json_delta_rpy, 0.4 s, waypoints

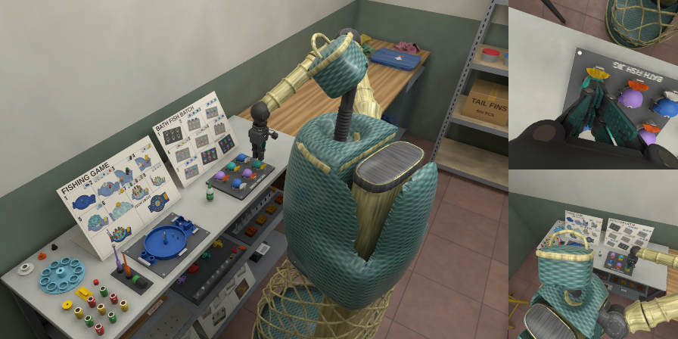R 540 -125 82, 0 0 -100, -26 97 0, 0. Camera -512 903 1137, 57 -55 -61, -67 -74 3

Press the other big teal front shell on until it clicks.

{"arm": {"position": {"x": -21.5, "y": -5.2, "z": 68.8}, "grip": 0.52}}
